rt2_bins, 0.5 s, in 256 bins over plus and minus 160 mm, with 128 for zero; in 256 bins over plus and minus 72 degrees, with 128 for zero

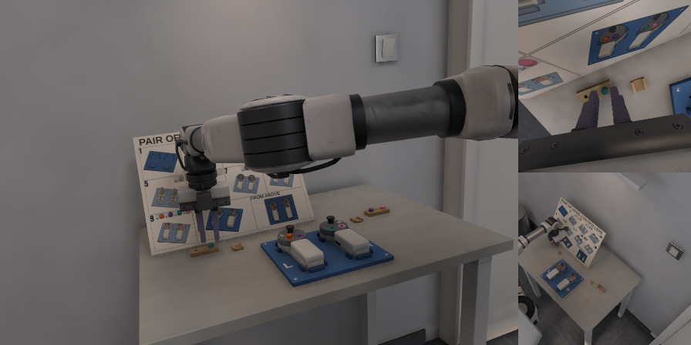R 717 395 38, 0 0 -100, -16 -99 0, 20. Base. Camera -54 492 361, 93 -28 -23, -31 -95 -9

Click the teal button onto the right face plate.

0 128 129 118 129 129 129 255 128 128 128
